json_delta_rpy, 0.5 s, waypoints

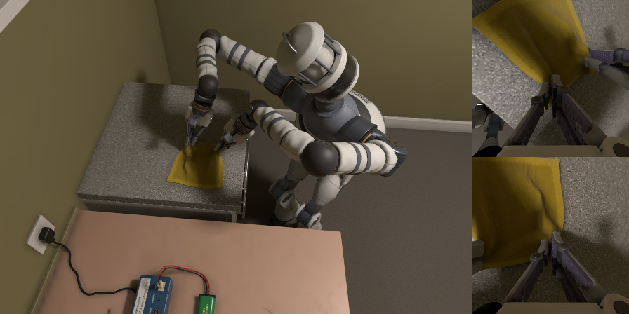R 408 -290 40, 37 -4 -93, 50 -84 23, 4. L 345 -196 40, 35 -37 -86, 10 -90 43, 3. Camera 760 366 937, -38 -45 -81, -77 64 1

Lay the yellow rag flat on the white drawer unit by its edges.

{"right": {"position": {"x": 4.3, "y": -5.5, "z": 5.2}, "rotation": {"roll": -0.2, "pitch": 0.0, "yaw": 0.1}, "grip": 0.30}, "left": {"position": {"x": -4.0, "y": 6.2, "z": 9.4}, "rotation": {"roll": -0.2, "pitch": 0.0, "yaw": 0.1}, "grip": 0.30}}
